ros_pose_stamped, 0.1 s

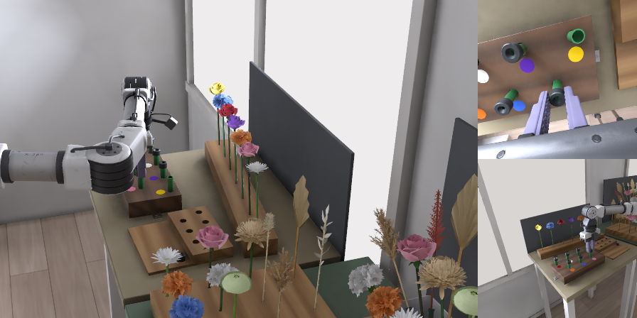R 652 304 97, -1 -2 -100, 19 -98 1, 21. Camera 678 -1294 927, 13 88 -45, 99 -14 1
pose: {position: {x: 0.6522, y: 0.3037, z: 0.0967}, orientation: {x: 0.995, y: 0.097, z: -0.007, w: 0.008}}
gripper: {position: 0.0214}

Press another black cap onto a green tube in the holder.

pose: {position: {x: 0.6519, y: 0.3031, z: 0.0910}, orientation: {x: 0.995, y: 0.097, z: -0.011, w: 0.012}}
gripper: {position: 0.0323}
